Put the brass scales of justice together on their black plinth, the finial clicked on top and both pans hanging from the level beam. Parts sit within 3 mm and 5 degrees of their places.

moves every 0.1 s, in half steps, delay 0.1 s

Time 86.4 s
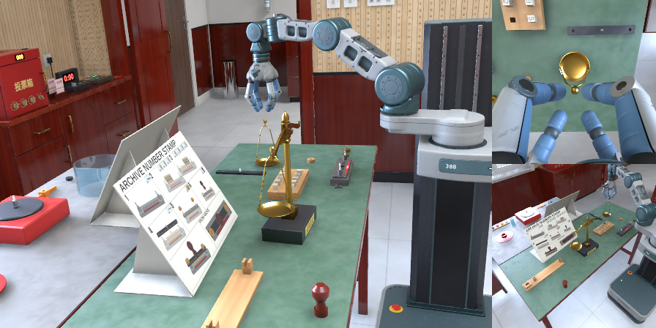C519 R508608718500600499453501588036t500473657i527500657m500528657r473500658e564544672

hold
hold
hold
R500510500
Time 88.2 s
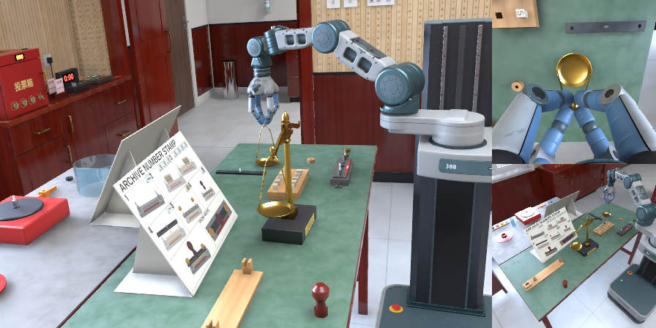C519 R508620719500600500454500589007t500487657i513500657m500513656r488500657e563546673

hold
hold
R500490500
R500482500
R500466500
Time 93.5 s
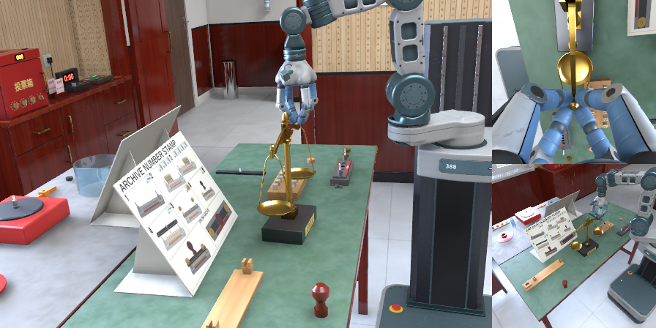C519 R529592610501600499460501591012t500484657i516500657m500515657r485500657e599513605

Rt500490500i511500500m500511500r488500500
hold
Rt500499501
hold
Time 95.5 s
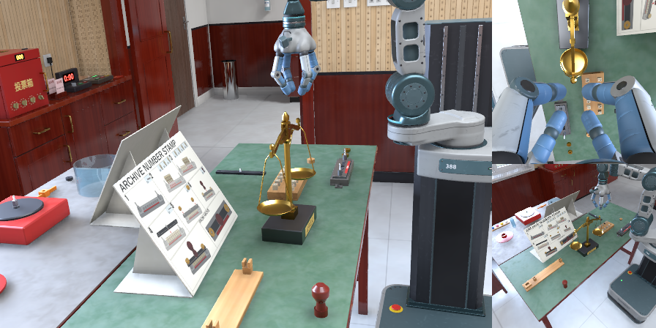C519 R529571610500600500460500591036t500473658i527500657m500528658r472500657e601513606

hold
hold
hold
hold
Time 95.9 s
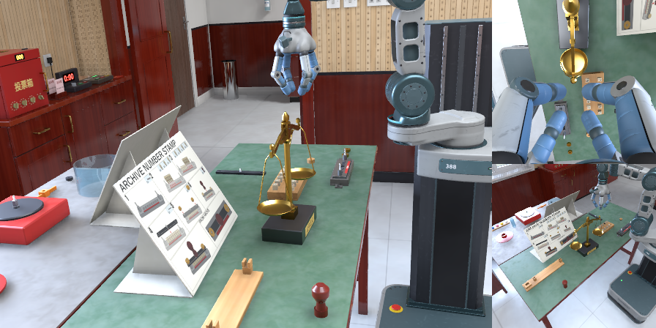C519 R529571610500600500460500591036t500473658i527500657m500528658r472500657e601513606

done
